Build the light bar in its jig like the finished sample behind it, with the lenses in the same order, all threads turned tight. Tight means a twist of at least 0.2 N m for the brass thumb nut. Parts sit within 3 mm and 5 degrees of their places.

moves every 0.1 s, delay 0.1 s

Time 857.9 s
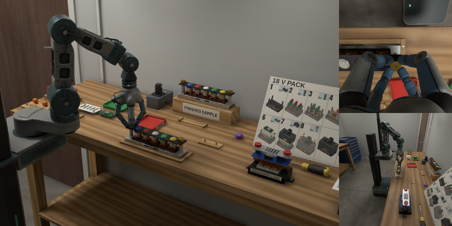C523 R459692676500600500484500599019t500481657i520500657m500520657r481500657e402588653

R500499500500555500500m500477487
R500499500500555500500t500513493e498500504
R500499500500545500500
R500499500500534500500
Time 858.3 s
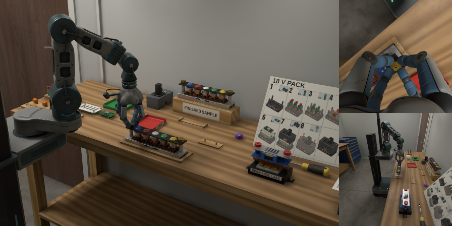C523 R459692676500600500559500580018t500482656i519500657m500519657r482500657e401588656

R500500501500525500500
R500499500500519500500
R500499500500517500500
R500500500500517500500
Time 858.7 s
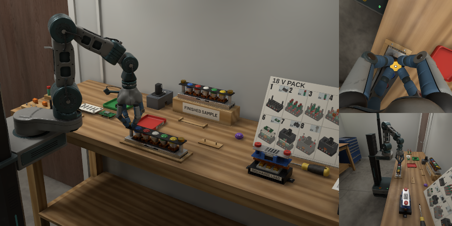C523 R459692676500600500582500557018t500482656i519500657m500519657r482500657e401588657

R500499500500517500500
R500499500500516500500
R500500500500516500500
R500499500500517500500
